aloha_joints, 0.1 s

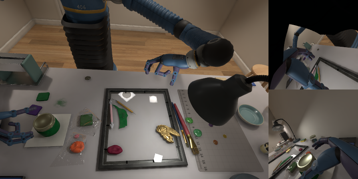R joints 106 30 -125 71 -144 -37 -48, 910 -32 848, -30 89 -34, 93 35 12, 112, tips 15 -22 140, 23 105 142, 6 105 142, -9 31 70. L joints 75 56 -45 76 125 -110 -81, 729 481 938, -7 -23 -97, 35 90 -24, 104, tips 15 18 142, 24 -101 142, 6 -101 142, -9 -31 70. Torso joints 236. Camera 1150 332 1358, -63 6 -77, 1 100 7
[1.311, 0.985, -0.786, 1.334, 2.177, -1.911, -1.405, 0.90, 0.015, 0.018, 0.142, 0.024, -0.101, 0.142, 0.006, -0.101, 0.142, -0.009, -0.031, 0.070, 1.851, 0.522, -2.188, 1.248, -2.511, -0.644, -0.844, 0.96, 0.015, -0.022, 0.140, 0.023, 0.105, 0.142, 0.006, 0.105, 0.142, -0.009, 0.031, 0.070, 0.236]

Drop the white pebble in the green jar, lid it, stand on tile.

[1.311, 0.985, -0.786, 1.333, 2.176, -1.912, -1.406, 0.90, 0.015, 0.018, 0.141, 0.024, -0.101, 0.142, 0.006, -0.101, 0.142, -0.009, -0.032, 0.070, 1.907, 0.532, -2.207, 1.259, -2.522, -0.654, -0.796, 0.96, 0.015, -0.022, 0.141, 0.023, 0.105, 0.142, 0.006, 0.105, 0.142, -0.009, 0.031, 0.071, 0.236]
